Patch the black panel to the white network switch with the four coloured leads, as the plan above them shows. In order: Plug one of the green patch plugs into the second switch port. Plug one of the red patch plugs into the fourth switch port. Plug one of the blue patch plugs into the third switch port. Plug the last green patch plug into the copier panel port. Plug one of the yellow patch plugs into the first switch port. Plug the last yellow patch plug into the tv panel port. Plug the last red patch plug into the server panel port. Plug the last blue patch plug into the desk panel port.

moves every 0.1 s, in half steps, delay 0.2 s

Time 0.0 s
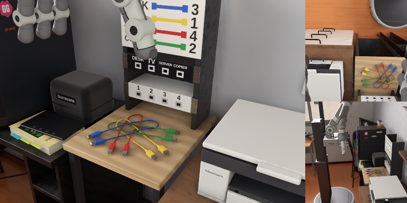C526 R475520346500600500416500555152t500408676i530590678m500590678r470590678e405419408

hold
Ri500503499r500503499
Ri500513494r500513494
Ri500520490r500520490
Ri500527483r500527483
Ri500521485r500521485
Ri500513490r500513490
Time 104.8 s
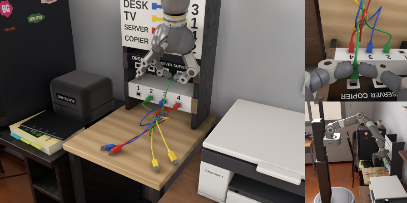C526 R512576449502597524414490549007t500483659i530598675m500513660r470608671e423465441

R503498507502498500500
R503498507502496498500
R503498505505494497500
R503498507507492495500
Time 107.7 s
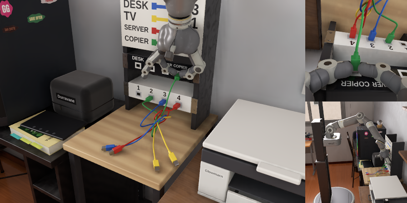C526 R517575455504593535407490537007t500483658i530597675m500513661r470608670e426465438

R493504503t500511494m500483489r500502499
R493504503500500502500t500505498m500492496r500500499
Rt500499500m500501500
Rt500498500m500502500r500501500
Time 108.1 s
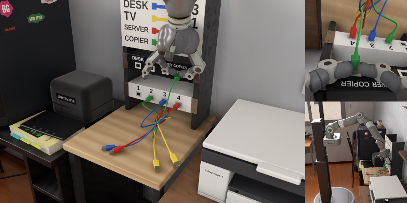C526 R517575455505593536408491537007t500483658i530595676m500513661r470608670e426465438

Rt500497500m500504500
Rt500496499m500505500
Rt500496499m500504500r500499501
Rt500498500r500499501
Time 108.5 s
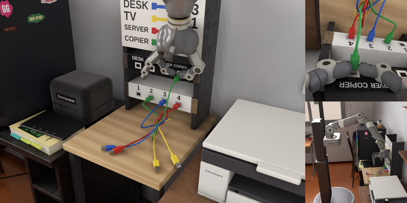C526 R516576455504593536407490537011t500481659i530595676m500514661r470606671e426465438

R498500498
R496502489501504496500r500501500
R492504478503510492500
R490504476504514490500t500501500i500510495m500501500r500507495e480486513
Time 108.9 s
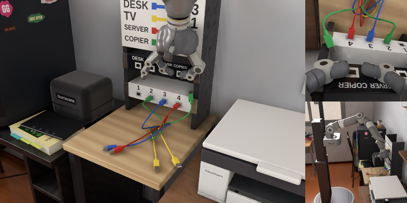C526 R516576455504593536408490537017t500477658i530595676m500518661r470607671e426465438

R492504478504514489500i500519489
R496504487504510490500i500520488m500500499r500513490
R499502494t500501499i500518488r500510493
hold
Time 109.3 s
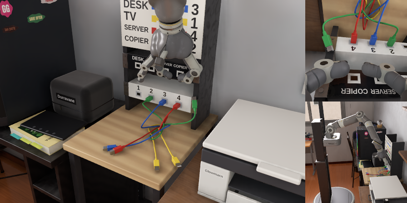C526 R514577450513592537411495545018t500478658i530604671m500519661r470609669e422461440

Rt500503500i500508494m500497500r500509492
Rt500505500m500495500
Rm500495500
Rt500504500
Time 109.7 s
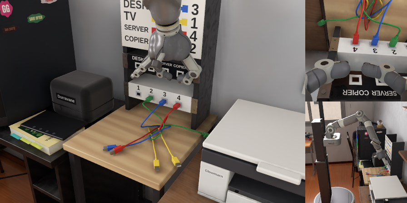C526 R514577449516591538411496546016t500479658i530623659m500518660r470620661e421461440

Rt500501499i500501499m500497499r500500501
Rt500501500m500499500r500501500
Rt500502499i500501499m500496498r500499501
R502500502t500501500i500502498m500500501r500500499
R503500507t500501500m500501501
